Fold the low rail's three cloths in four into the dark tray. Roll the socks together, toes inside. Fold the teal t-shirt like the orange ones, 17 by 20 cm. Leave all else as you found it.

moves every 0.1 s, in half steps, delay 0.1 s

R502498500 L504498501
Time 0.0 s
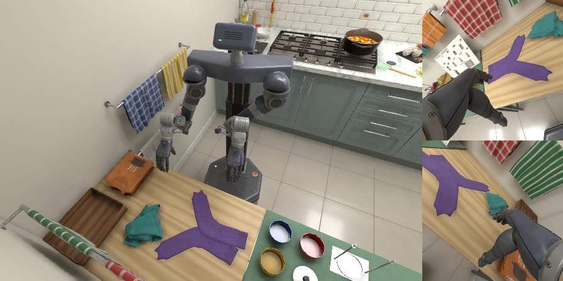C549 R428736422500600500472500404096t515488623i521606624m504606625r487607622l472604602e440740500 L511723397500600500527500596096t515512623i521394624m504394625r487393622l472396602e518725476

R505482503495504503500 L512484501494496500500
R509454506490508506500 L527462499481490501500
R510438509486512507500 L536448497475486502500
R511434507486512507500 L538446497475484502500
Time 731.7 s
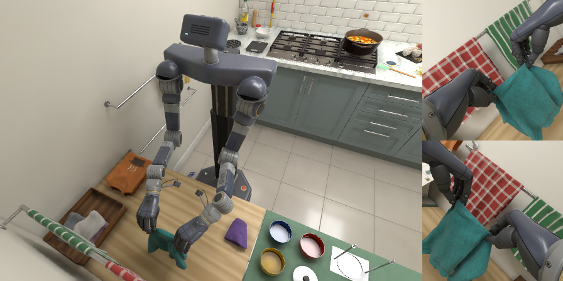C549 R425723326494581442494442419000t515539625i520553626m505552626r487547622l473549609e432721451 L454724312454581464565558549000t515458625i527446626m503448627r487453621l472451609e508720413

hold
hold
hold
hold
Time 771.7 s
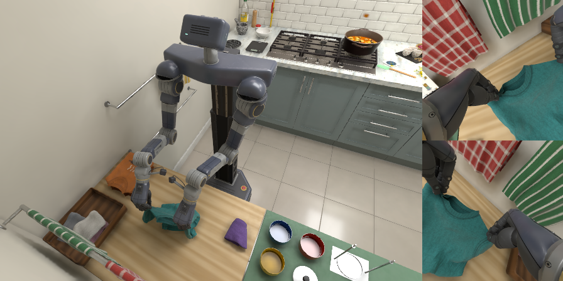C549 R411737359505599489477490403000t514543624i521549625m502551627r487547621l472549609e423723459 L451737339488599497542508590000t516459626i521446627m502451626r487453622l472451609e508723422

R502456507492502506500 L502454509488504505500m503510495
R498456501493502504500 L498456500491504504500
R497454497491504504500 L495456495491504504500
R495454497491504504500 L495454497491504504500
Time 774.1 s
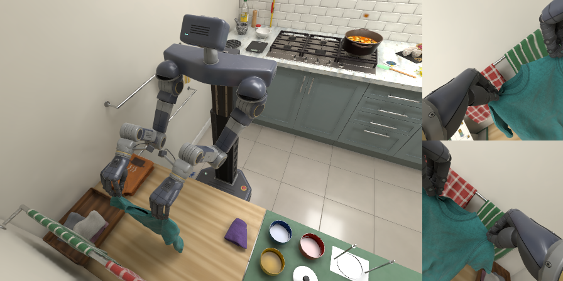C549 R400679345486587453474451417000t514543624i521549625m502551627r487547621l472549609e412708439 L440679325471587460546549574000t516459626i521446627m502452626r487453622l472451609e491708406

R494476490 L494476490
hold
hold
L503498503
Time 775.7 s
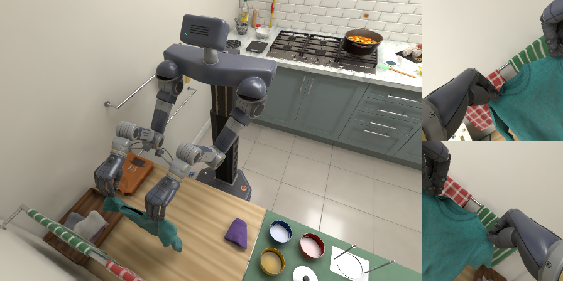C549 R398674342484585450475448418000t514543624i521549625m502551627r487547621l472549609e411706436 L439674322469585458545552572000t516459626i521446627m502452626r487453622l472451609e489705404

hold
hold
hold
hold
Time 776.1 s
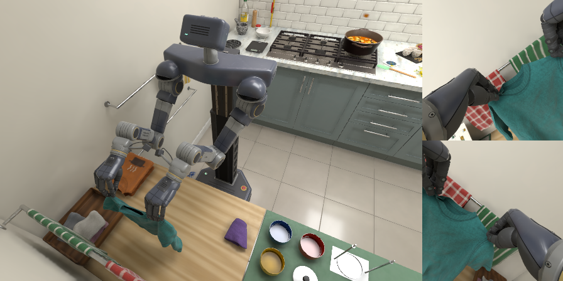C549 R398674342484585450475448418000t514543624i521549625m502551627r487547621l472549609e411706436 L439674322469585458545552572000t516459626i521446627m502452626r487453622l472451609e489705404

hold
hold
hold
hold
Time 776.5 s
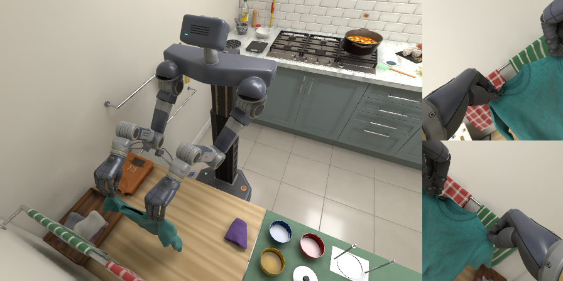C549 R398674342484585450475448418000t514543624i521549625m502551627r487547621l472549609e411706436 L439674322469585458545552572000t516459626i521446627m502452626r487453622l472451609e489705404

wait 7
R491502494498500500500 L491502494498500500500
R481504485 L481504485
R476506481 L478506482498500501500
R476506481498498501500 L478506482
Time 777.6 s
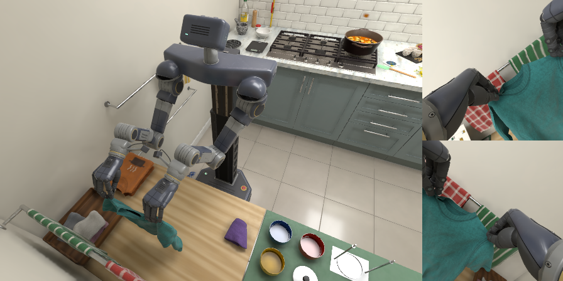C549 R396674341484585450475447419000t514543624i521549625m502551627r487547621l472549609e411705436 L436674320469585457545553572000t516459626i521446627m502452626r487453622l472451609e489704403

R478506482 L477506484498500501500
R480506482498500501500 L479504484
R485508488 L486508488498500501500
R489514493 L492514492
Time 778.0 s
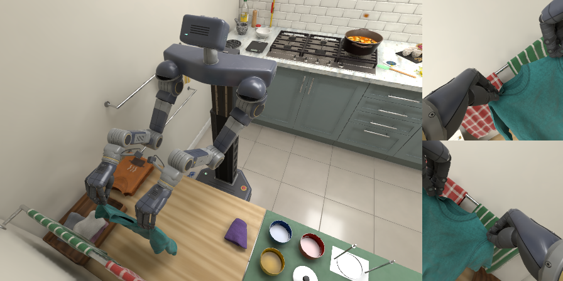C549 R390676336484584449476446419000t514543624i521549625m502551627r487547621l472549609e409704436 L431676316469584456545554571000t516459626i521446627m502452626r487453622l472451609e488703402

R491516494498500500500 L493518494
R493516494 L493516496498500500500
R493516496498500501500 L491516496
R493518496 L491518496498500501500
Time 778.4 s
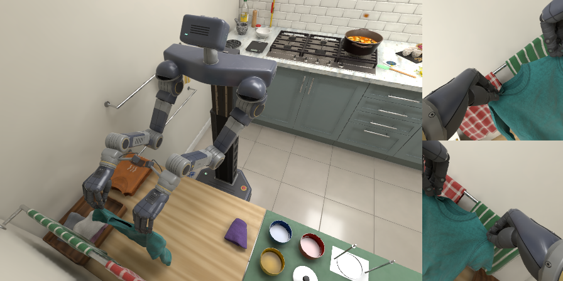C549 R388680334485584448476445420000t514543624i521549625m502551627r487547621l472549609e409705437 L429680314468584455545555571000t516459626i521446627m502452626r487453622l472451609e489704403

R493518494 L493516494
R495516495 L495516495
R505514497 L505514497
R516512500 L516514500
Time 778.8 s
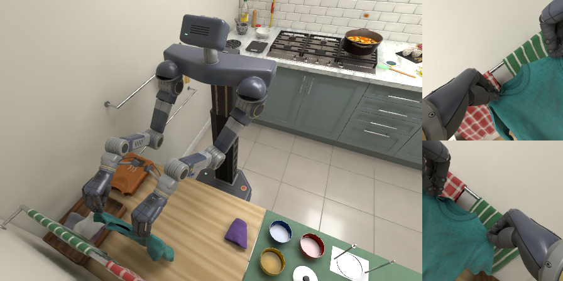C549 R386684332484583447476445420000t514543624i521549625m502551627r487547621l472549609e410707438 L426684312468583454545556570000t516459626i521446627m502452626r487453622l472451609e489705403

R524512502 L524514502
R524514502 L524512502
R522514502 L522514503
R520514503 L522514502
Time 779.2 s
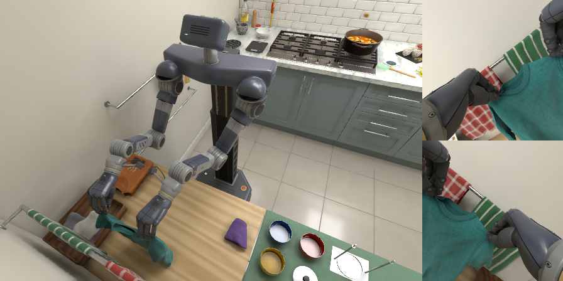C549 R390687332484583447476445420000t514543624i521549625m502551627r487547621l472549609e412709440 L430687312468583454544556570000t516459626i521446627m502452626r487453622l472451609e492708404

R522514503 L522514502
R522514502 L522514502
R522514502 L522514502
R522514503 L520514503
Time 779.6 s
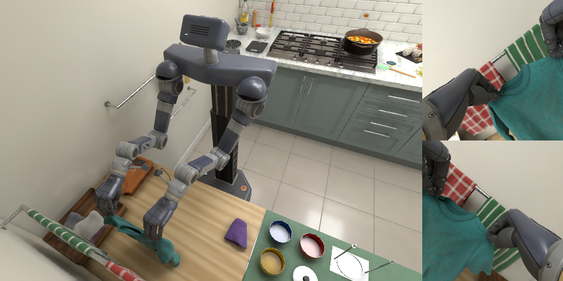C549 R394691332484583447476445420000t514543624i521549625m502551627r487547621l472549609e414711441 L435691312468583454544556570000t516459626i521446627m502452626r487453622l472451609e495711406

R518516511 L517516513
R516520519 L517520521502500499500
R517522523502500499500 L515522522
R516522525 L515522522502500499500
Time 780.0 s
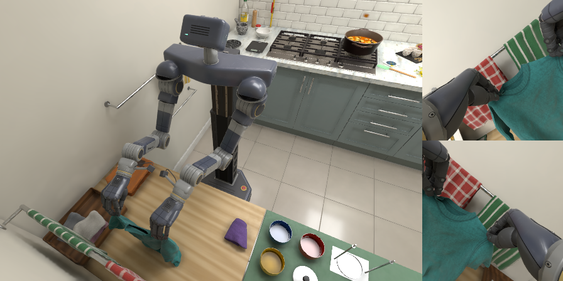C549 R398695334484583447476445420000t514543624i521549625m502551627r487547621l472549609e417714444 L439695314468583455545555570000t516459626i521446627m502452626r487453622l472451609e499714408

R514522524502500499500 L514522524
R515522522502500499500 L514522524502500499500
R515522522502500499500 L515522522
R515522522502500499500 L515522520502500499500
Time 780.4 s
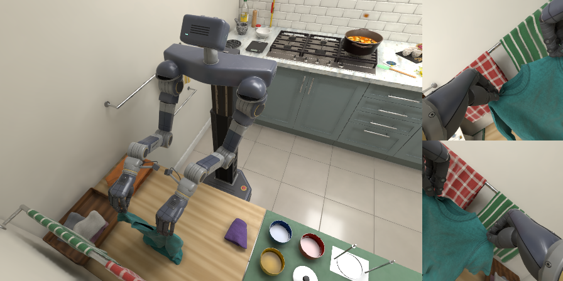C549 R401700339485585449476447419000t514543624i521549625m502551627r487547621l472549609e420718449 L442700319469584456545554571000t516459626i521446627m502452626r487453622l472451609e502718412

R515520522 L515522522504500499500
R515520522502500500500 L517520523
R517522523504500499500 L517522523502500499500
R517522523 L515522522
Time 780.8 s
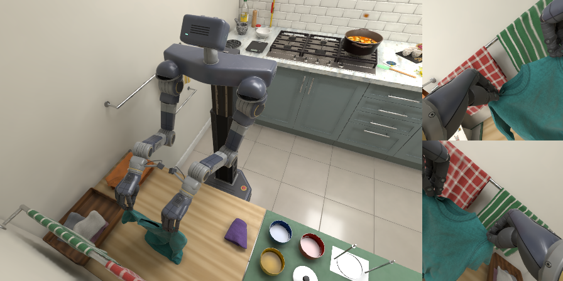C549 R404705344485585450475448418000t514543624i521549625m502551627r487547621l472549609e422721454 L445705324469585458545552572000t516459626i521446627m502452626r487453622l472451609e507721417

R515522522502500499500 L515522522502500499500
R513522522 L514522524502500499500
R514524526502500499500 L514524526502500499500
R513526530504500499500 L513526528502500499500
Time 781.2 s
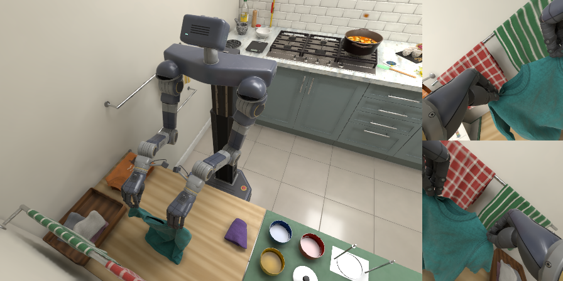C549 R407711348486587452475450417000t514543624i521549625m502551627r487547621l472549609e425724459 L448711329470586459546550573000t516459626i521446627m502452626r487453622l472451609e511724421

R511526532504500499500 L511526530502500499500
R511526532502500499500 L511526532504500499500
R511526530502500499500 L511526532504500499500
R511526530504500499500 L511526530503500497500
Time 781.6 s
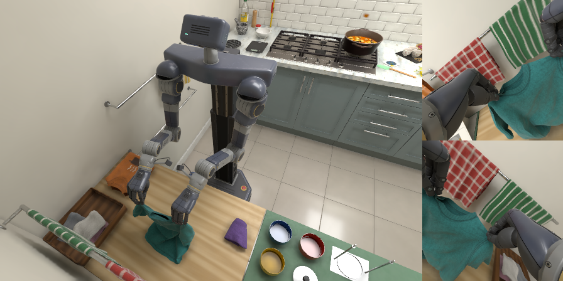C549 R410717355487588454474452416000t514543624i521549625m502551627r487547621l472549609e429726466 L451717335471588461546548575000t516459626i521446627m502452626r487453622l472451609e517726426

R513526530504500499500 L511526530503500497500
R513528530502500499500 L513526530
R511526530502500499500 L512528532502500499500
R511526532505500497500 L511526532504500499500
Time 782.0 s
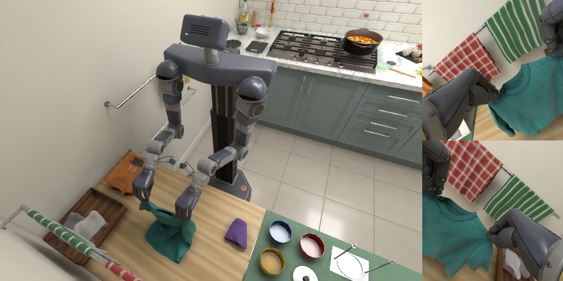C549 R412723361488589456474455415000t514543624i521549625m502551627r487547621l472549609e433728474 L453723341473589463547545576000t516459626i521446627m502452626r487453622l472451609e523728431

R511526532 L511526530504500499500
R511526530502500499500 L513526530502500499500
R511526530502500499500 L512526532502500499500
R511526530504500499500 L511528532504500499500
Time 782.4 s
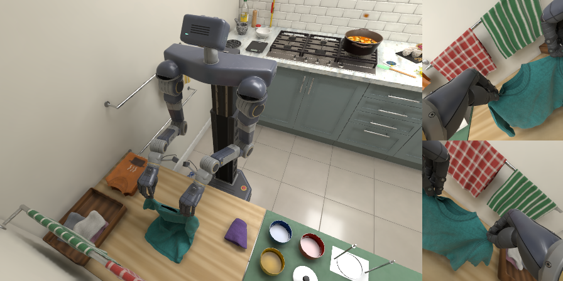C549 R415729368490590459473457414000t514543624i521549625m502551627r487547621l472549609e437729481 L456729348474590466547543577000t516459626i521446627m502452626r487453622l472451609e530729436

R511526530504500499500 L511528530505500497500
R511528530502500499500 L511526530
R511528532502500499500 L511526530502500499500
R512526532502500499500 L511526530502500499500
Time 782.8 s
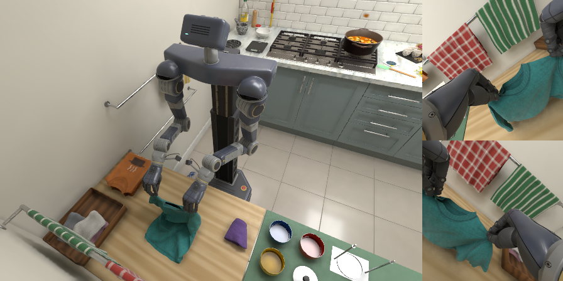C549 R417736374490592461473460413000t514543624i521549625m502551627r487547621l472549609e441729489 L458735355475591468548540578000t516459626i521446627m502452626r487453622l472451609e537729440

R513526530502500499500 L511526532504502499500
R511526530504500499500 L513526530
R511526530505500497500 L511526530502500499500
R512524528 L509522529503500497500
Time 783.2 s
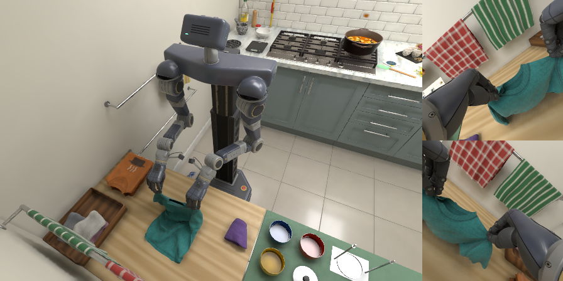C549 R419742381491593463472462412000t514543624i521549625m502551627r487547621l472549609e445727496 L460742361476592471549538579000t516459626i521446627m502452626r487453622l472451609e544728444

R510520527502500499500 L512522528505500497500
R510520527504500499500 L510522527
R512522528 L510520527502500499500
R512522528502500499500 L512520528502500499500
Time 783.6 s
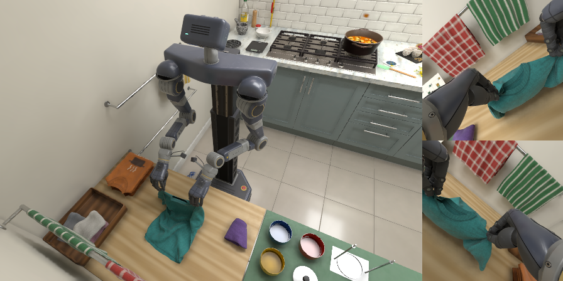C549 R422747387493594466472465411000t514543624i521549625m502551627r487547621l472549609e449726502 L462747367477593473549535580000t516459626i521446627m502452626r487453622l472451609e550726446

R509520529502500499500 L509520529502500499500
R510520527502500499500 L509522529504500499500e526492503
R510522527504500499500 L510522527504500499500
R510522527504500499500 L512522528502500499500
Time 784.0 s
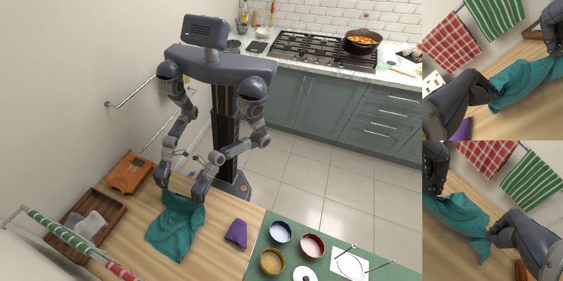C549 R424752393494594467471467410000t514543624i521549625m502551627r487547621l472549609e452723508 L464752374478594475549533581000t516459626i521446627m502452626r487453622l472451609e555725448

R510522527502500499500 L512522528503500497500
R511522530503500497500e519486521 L510522527
R511522530 L510522527502500499500
R510520527502500499500 L509520529504500499500
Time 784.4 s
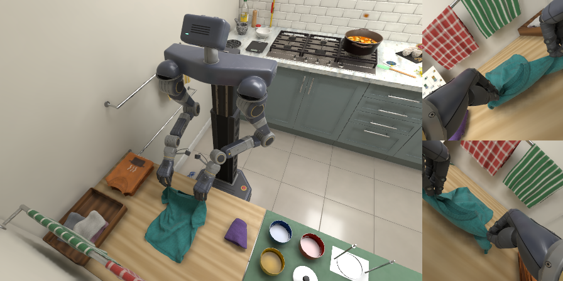C549 R426757399495595470471470409000t514543624i521549625m502551627r487547621l472549609e455720513 L467757379480595477550530581000t516459626i521446627m502452626r487453622l472451609e560723449

R510522527504500499500 L512522528504500499500
R510522527504500499500 L512522528502500499500
R512522528 L510522527503500497500
R510520527502500499500 L510520527504500499500
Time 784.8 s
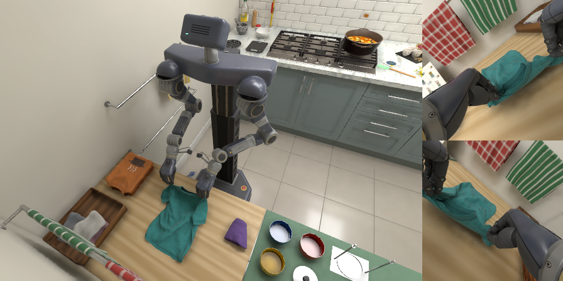C549 R428762405496596473470473408000t514543624i521549625m502551627r487547621l472549609e458717518 L469762386480596479550528582000t516459626i521446627m502452626r487453622l472451609e564721451

R508516525 L510518525504500499500
R509512521502500499500 L509512521
R510512519 L508510518502500499500
R508510518502500499500 L508510518
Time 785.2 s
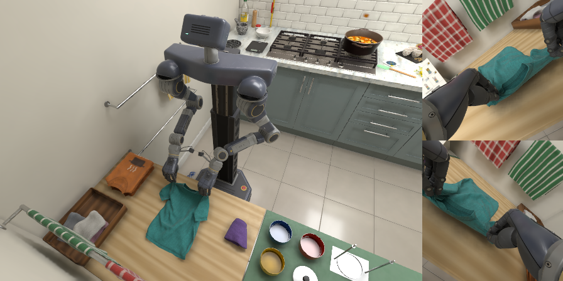C549 R430766411497597474470475408000t514543624i521549625m502551627r487547621l472549609e460714522 L471766391481597482550525583000t516459626i521446627m502452626r487453622l472451609e566719453

R505506512 L505506512
hold
hold
hold
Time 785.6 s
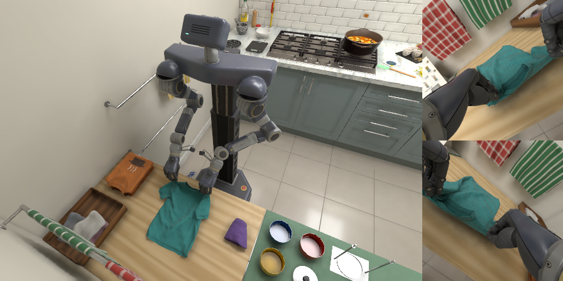C549 R431767413498597475470476408000t514543624i521549625m502551627r487547621l472549609e460713524 L472767393482597483550524583000t516459626i521446627m502452626r487453622l472451609e568718454

hold
hold
R500500500 L498500500
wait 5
R504504509502500499500 L504504509500500498500
